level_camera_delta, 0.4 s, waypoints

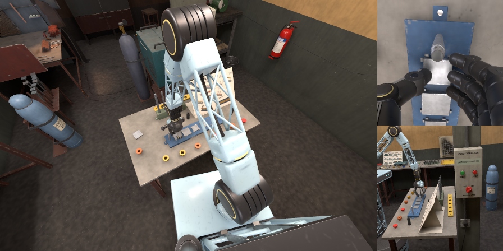R -88 874 544, 0 100 -1, -47 0 88, 25, tips 0 -26 177, 30 22 179, 0 22 179, -30 22 179. Camera 929, 0 82 58, 100 0 0

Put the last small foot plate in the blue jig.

R500505500500500500485t500514495i500492497m500491497r500490498
